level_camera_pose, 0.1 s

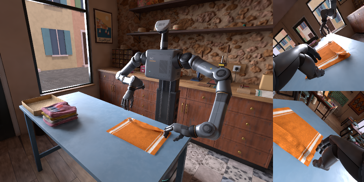R -47 460 1029, 4 100 4, -54 5 -84, 30, tips 17 23 123, 26 70 125, 6 70 124, -15 70 121. L 217 499 713, -38 88 30, 78 48 -41, 34, tips 17 -22 124, 26 -72 125, 6 -72 125, -15 -72 121. Base. Camera 562, 1 30 95, 100 -2 0
R488615507504600504446505416030t500500500i500500500m500500500r500500500 L554625428462588530578548459034t500500500i500500500m500500500r500500500 B500500500

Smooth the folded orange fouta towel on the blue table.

R488615507504600504446505416032t500499500i500502500m500501500r500502500 L554624428462588530579547460034
